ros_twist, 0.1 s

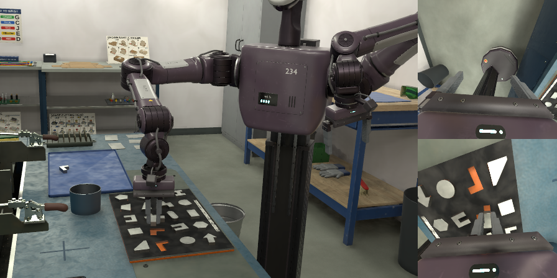R 514 -238 54, 0 0 -100, 48 -88 0, 15. L 268 236 281, -25 8 -96, 64 -73 -23, 110. Base. Camera 1620 348 621, -90 -35 -26, -37 93 4

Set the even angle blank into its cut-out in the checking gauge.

right_twist: {linear: {x: 0.007, y: 0.005, z: -0.042}, angular: {x: -0.02, y: 0.02, z: 0.05}}
right_gripper: {position: 0.000}
left_twist: {linear: {x: 0.000, y: 0.000, z: 0.000}, angular: {x: 0.00, y: 0.00, z: 0.00}}
left_gripper: {position: 0.110}
cmd_vel: {linear: {x: 0.000, y: 0.000}, angular: {z: 0.00}}
